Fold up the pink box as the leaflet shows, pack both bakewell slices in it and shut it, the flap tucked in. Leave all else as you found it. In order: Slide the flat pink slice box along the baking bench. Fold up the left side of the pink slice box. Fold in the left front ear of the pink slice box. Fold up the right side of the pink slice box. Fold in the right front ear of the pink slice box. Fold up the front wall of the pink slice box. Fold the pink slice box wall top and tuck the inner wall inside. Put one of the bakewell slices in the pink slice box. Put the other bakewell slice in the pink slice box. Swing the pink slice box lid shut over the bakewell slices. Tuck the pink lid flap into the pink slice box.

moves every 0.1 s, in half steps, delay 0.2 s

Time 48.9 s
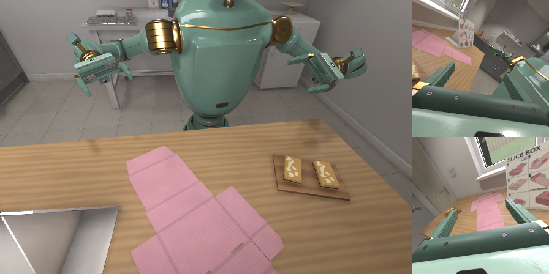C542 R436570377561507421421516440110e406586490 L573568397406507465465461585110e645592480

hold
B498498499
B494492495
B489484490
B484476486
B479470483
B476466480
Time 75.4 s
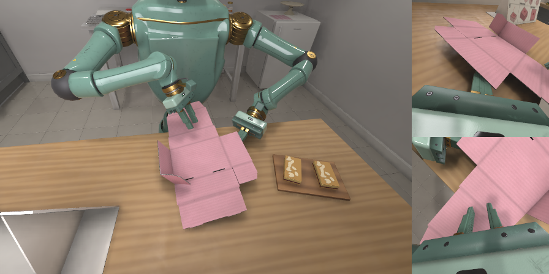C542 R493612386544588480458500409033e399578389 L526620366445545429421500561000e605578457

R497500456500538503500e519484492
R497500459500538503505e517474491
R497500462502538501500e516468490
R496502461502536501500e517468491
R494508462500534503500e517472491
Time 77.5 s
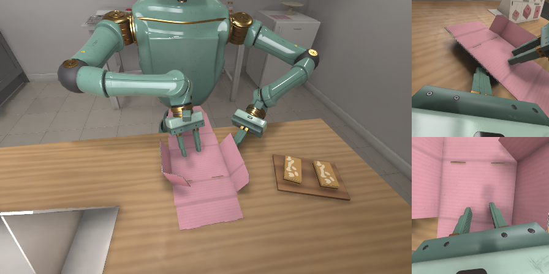C542 R493622364523589461414500450041e408569385 L524616364449553432420500560000e603571449

L443504488514522488500
L448520489514520486500
L456528491515516484500
L474522494
R499510504 L487510497503502497500
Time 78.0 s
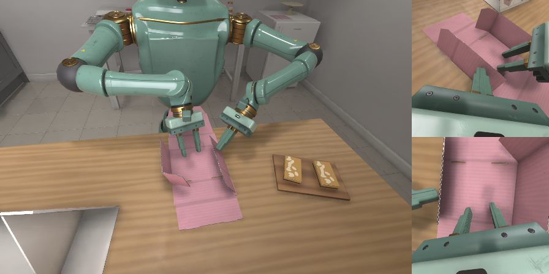C542 R493622364522589461414500450041e408569385 L511617360446568450432500573000e593564434

L493508499
L498504499503502500500
L519490492508506493500
L545474485511512486500
L564476474515516481500
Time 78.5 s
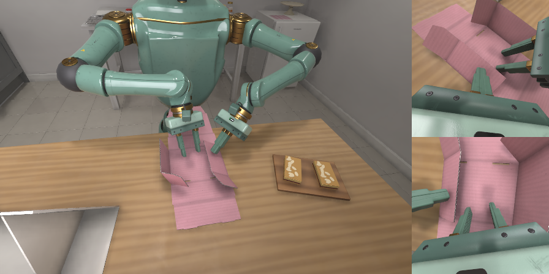C542 R492622364522589461414500450040e408569385 L510618360448571453434500575000e592564432

L567486467516520480500
L562502455513520480500
L557512445511518483500
L544520438508514486500
L532524431504510488500
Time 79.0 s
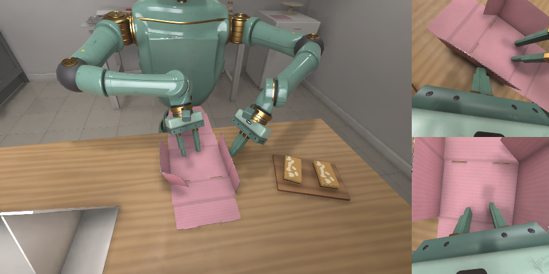C542 R492622364522589461414500450040e408569385 L526615351455585472447500585000e586556427

L520528427503510490500
L508528429502512491500
L483518451
L461506472
L453500485
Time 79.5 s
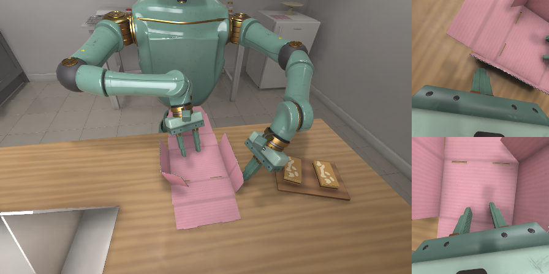C542 R492622364522589461414500450040e408569385 L532621334459590481457499590000e565561414

L452500490
L451502497501500496500
L451502507503500493500
L456500516507500485500
L463500527510500478500
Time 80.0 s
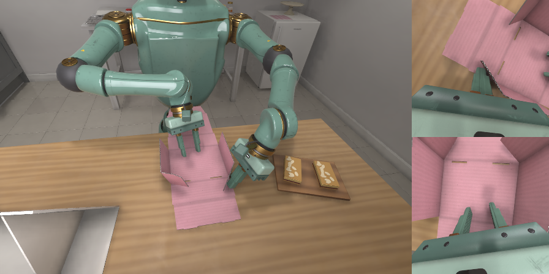C542 R492622364522589461414500450040e408569385 L519621331462591482457500590000e556560411

L471500536513500472500
L479500542515500471500
L479504552514500476500
L490504548509500482500
L504500511502500494500
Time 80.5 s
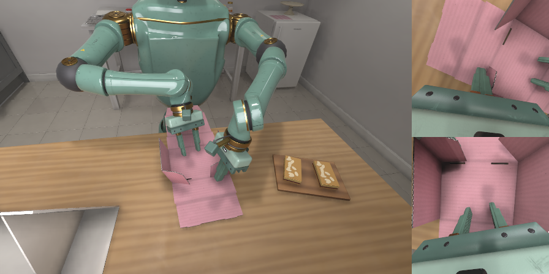C542 R492622365522590462414500449041e408568385 L511621340482598492457499590000e550554409

L504500473497500507500
L507500457492500519500
L517500457488500524500
L525498459487500526500
R498504499500498500495 L529496464488500524500
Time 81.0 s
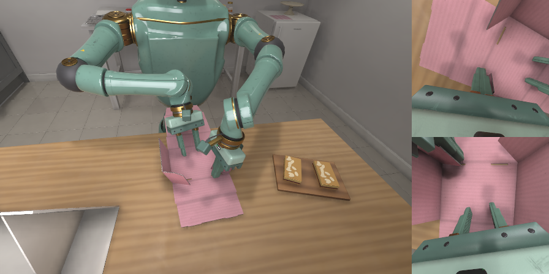C542 R492623365522590462414500449041e408569385 L512621338478597490457500590000e551556409

R495478503500492500500 L530494475489500520500
R492454514500484500492 L530492488491498518500
R496454527498474499500 L527488498492500517500
R500478538497466497495 L526488500492500517500
R503494541497462497500 L524492499492500517500
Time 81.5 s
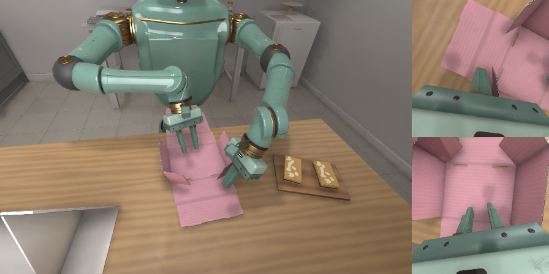C542 R491617367525590464418500443032e404565385 L520620331461590481456500590000e559560412

R503498541498462499496 L521494499492500517500
R503498544498462499500 L520492501492500517500
R502498548498462499494 L517492501492502517500
R497500554500462497500 L518494499492502517500
R496502563500462497494 L517496498492502517500
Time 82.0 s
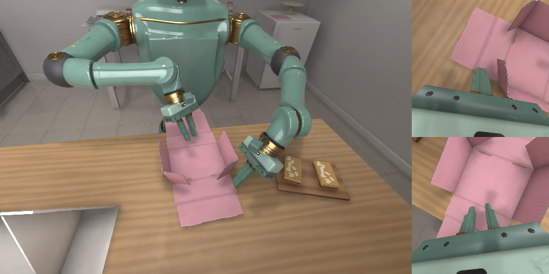C542 R492615378538588473442499418016e398566387 L526618331448582475457500590000e568564416

R494504572499464494500 L516494500492502517500
R490504579499464494497 L514494501493502515500
R488506582499462494500 L514494501495502516500
R488506582498462493495 L513494500493502518500
R487504580499464494500 L513496500492500517500
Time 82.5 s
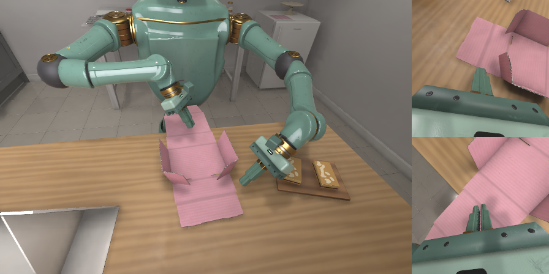C542 R490616396549586486473500404005e392569389 L530617331436571471459500591000e572568418

R490504574499468494500e487504507 L513496500492500514500
R494504549500478497500 L509496502495502509500
R497502523
hold
hold
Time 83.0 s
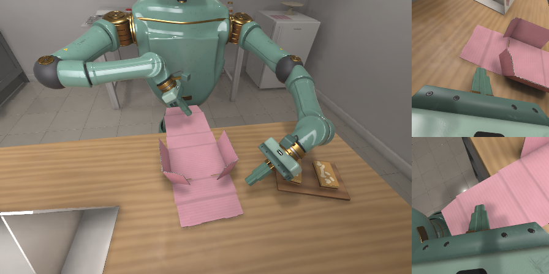C542 R487617413554584499499499400000e389570391 L533616331428562468460500592000e574571420

hold
R494514501500498500500 L498500509500498500500
R490530500500496500500 L496500515500496500500
R491538498
R495538496 L498498506
